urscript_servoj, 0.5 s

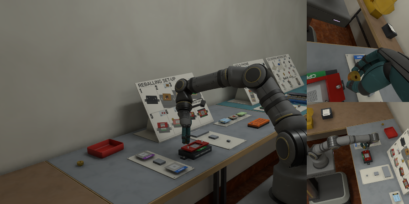R joints 35 44 43 72 2 93 -123, 473 8 77, 1 0 -100, -60 80 0, 17, tips 12 24 104, 18 54 105, 3 54 105. Torso joints 391. Base. Camera -229 838 487, 71 -67 -23, -69 -72 -5
servoj([0.6039, 0.7764, 0.7482, 1.2622, 0.0364, 1.6271, -2.1505])
rq_move(200)
set_thumb([0.012, 0.024, 0.104])
set_index([0.018, 0.054, 0.105])
set_middle([0.003, 0.054, 0.105])
set_torso([0.391])
set_base([0.000, 0.000, 0.0000])

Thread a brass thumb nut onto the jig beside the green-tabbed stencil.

servoj([0.5254, 0.9661, 0.6956, 0.9148, -0.2742, 2.0050, -2.6569])
rq_move(248)
set_thumb([0.014, 0.041, 0.099])
set_index([0.017, 0.043, 0.101])
set_middle([0.004, 0.049, 0.103])
set_base([0.000, 0.000, -0.0005])
